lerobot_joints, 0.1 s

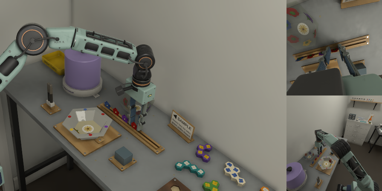R joints 15 42 -35 70 24 74 -37, 518 -342 842, 1 0 -100, -22 -98 0, 32. Torso joints 161. Base. Camera -395 -852 1724, 71 39 -59, 54 -83 11
{"j1.pos": 15.4, "j2.pos": 42.2, "j3.pos": -34.8, "j4.pos": 69.7, "j5.pos": 23.8, "j6.pos": 74.4, "j7.pos": -36.5, "grip.pos": 23, "t1.pos": 160.8, "forward.pos": 0.0, "left.pos": 0.0, "turn_left.pos": 0.0}

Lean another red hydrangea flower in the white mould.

{"j1.pos": 15.4, "j2.pos": 42.0, "j3.pos": -34.8, "j4.pos": 69.4, "j5.pos": 23.7, "j6.pos": 74.9, "j7.pos": -36.4, "grip.pos": 23, "t1.pos": 160.8, "forward.pos": 0.0, "left.pos": -0.1, "turn_left.pos": 0.0}
